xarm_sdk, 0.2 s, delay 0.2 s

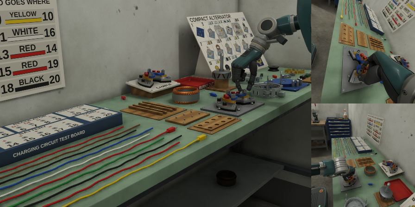R 466 -342 61, -1 0 -100, 50 86 -1, 9, tips 15 30 125, 15 64 125, 6 44 74, -10 41 64, -22 40 59. Base. Camera -178 815 368, 66 -71 -27, -74 -67 -4
arm.set_servo_cartesian([465.9, -342.0, 60.9, -179.7, -0.2, 149.8])
arm.set_gripper_position(84)
arm.move_thumb(14.9, 29.6, 124.8)
arm.move_index(15.4, 64.2, 125.4)
arm.move_middle(6.4, 44.0, 73.5)
arm.move_ring(-10.3, 41.0, 64.1)
arm.move_little(-22.0, 39.7, 58.8)
base.move(0.0, 0.0, 0.0)

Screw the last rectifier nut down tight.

arm.set_servo_cartesian([466.5, -341.0, 58.8, -180.0, -0.2, 200.8])
arm.set_gripper_position(85)
arm.move_thumb(15.0, 29.7, 124.8)
arm.move_index(14.5, 63.7, 125.0)
arm.move_middle(6.6, 43.9, 73.5)
arm.move_ring(-10.3, 40.0, 65.7)
arm.move_little(-21.0, 38.7, 59.8)
